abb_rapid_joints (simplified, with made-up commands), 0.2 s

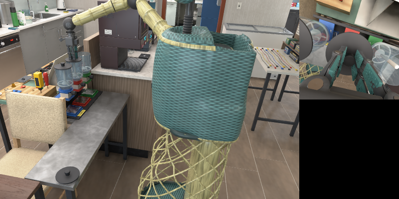R joints 132 44 27 82 -55 -68 20, 819 -494 387, -1 0 -100, -9 -100 0, 24. Torso joints 728. Base. Camera 126 1157 952, 6 -88 -46, -99 -10 4
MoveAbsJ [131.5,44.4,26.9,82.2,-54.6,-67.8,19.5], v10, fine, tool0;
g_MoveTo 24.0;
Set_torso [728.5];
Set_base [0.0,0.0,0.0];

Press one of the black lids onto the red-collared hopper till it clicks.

MoveAbsJ [130.9,44.5,26.9,82.0,-54.5,-67.3,19.3], v20, fine, tool0;
g_MoveTo 0.3;
Set_base [0.1,0.0,0.0];
